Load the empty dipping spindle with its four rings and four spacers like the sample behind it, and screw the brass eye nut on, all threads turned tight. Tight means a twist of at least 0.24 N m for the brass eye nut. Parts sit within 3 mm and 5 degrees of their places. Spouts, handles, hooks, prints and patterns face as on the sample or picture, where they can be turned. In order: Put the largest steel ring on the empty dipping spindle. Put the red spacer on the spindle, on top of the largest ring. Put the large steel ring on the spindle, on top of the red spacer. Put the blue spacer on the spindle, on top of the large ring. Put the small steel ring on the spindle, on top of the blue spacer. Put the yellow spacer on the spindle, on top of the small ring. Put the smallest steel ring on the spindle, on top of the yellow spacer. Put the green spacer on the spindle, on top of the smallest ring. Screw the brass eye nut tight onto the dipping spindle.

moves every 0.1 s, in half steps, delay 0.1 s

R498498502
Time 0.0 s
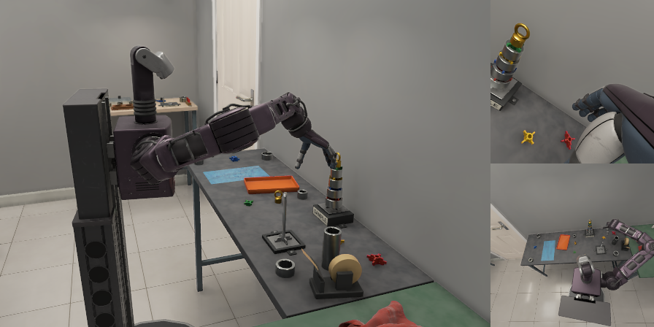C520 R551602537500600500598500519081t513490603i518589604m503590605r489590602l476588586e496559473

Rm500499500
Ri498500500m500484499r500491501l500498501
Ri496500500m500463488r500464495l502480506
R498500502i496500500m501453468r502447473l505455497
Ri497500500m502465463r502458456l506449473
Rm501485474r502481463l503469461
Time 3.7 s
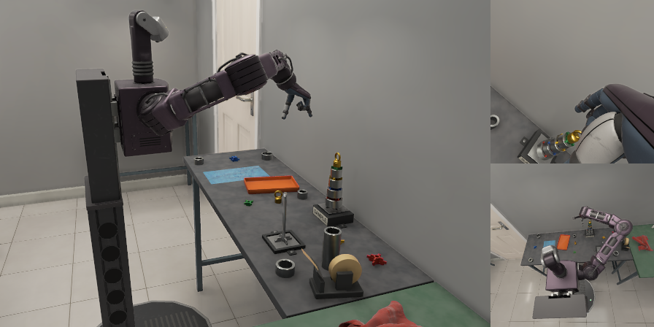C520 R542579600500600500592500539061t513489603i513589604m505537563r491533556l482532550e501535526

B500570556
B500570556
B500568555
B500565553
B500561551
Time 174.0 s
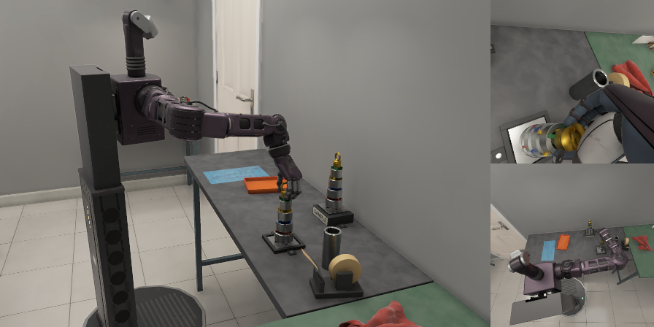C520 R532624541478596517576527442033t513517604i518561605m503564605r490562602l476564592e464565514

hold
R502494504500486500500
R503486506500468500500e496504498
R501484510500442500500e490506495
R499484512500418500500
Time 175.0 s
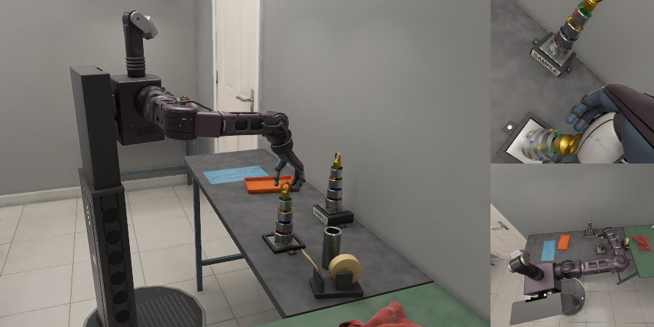C520 R531620543474596490589528536038t513514604i518564605m503564605r490564602l477567592e461565512

R490498499500402498500t500503500i500497500m500497500r500497500l500498500
R490500499498402500500t500505500i500496500m500496500r500495500l500496500
R492500497498402500500i500496500m500496500
R494500496500414500500t500504500i500496500m500496500r500495500l500496500
R494500498500430500500i500496500m500496500l500496500
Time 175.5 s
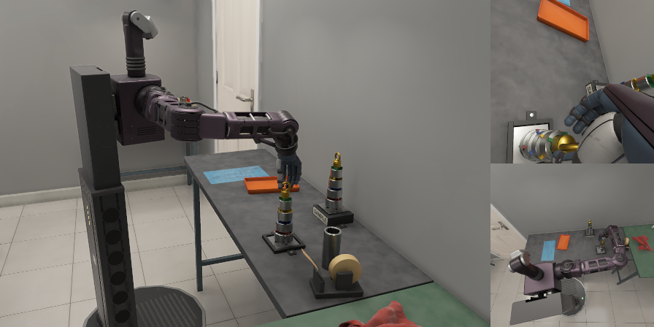C520 R529620542492596474528527592029t513518604i518560605m503560605r490560602l476563592e464566514

R496498498500458500500t500503500l500496500
R498498500500482500500t500506499i500497500
Rt500500501i500499500
Rt501508498i499496499m500498499
Rt500499501i500500501m500500501
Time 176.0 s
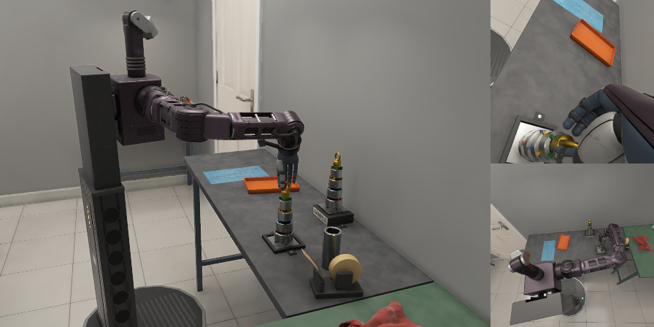C520 R529619541499596473503527596021t513523604i518556605m503557605r490557602l476559592e467567515

Ri500501501m500500501
Rt499491501i500507501m500506501r500505500l501505500
Rt500493500i500506500
R500492500t500499500i500500499m500500499r500501500l500500499
R500476500498502500500t500503500m500497500r500498500
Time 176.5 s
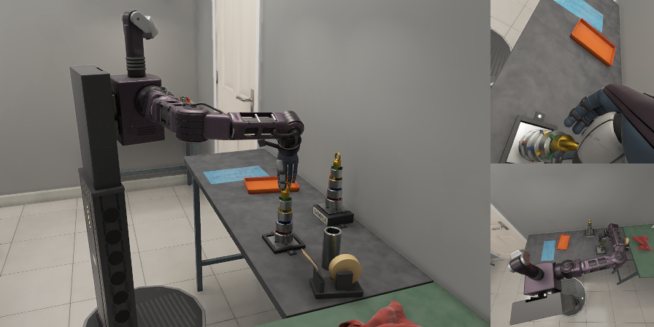C520 R529619541499596473504527596031t512517605i518561606m503561606r490561602l477563592e467567515

R498462500i500497500l500498500
R500460502500512500500
R502476502500540500500e490460499
R506492502500566500500e484442499
R508498503500582500500e478454496
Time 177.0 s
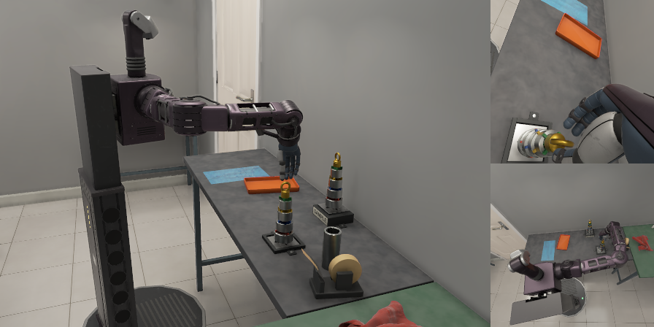C520 R529612540493596473523528593024t513521605i518557605m503558606r490558602l477560592e466562515

R508498503500586500500e480470496
R508500501500588500500
R506500499500586500500
R506498499500586498500
R506498501500588498500
